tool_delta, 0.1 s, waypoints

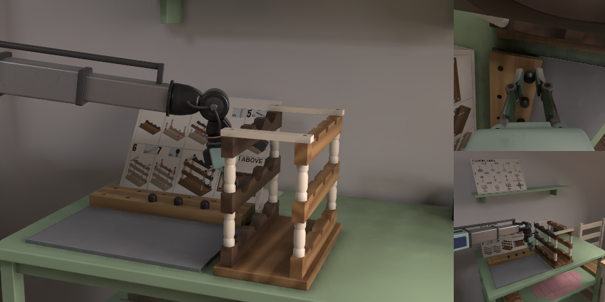R 21 465 1476, 21 98 -3, -16 0 -99, 20. Camera 1336, 0 23 97, 100 -1 0

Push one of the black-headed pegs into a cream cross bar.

R511500453499500500480
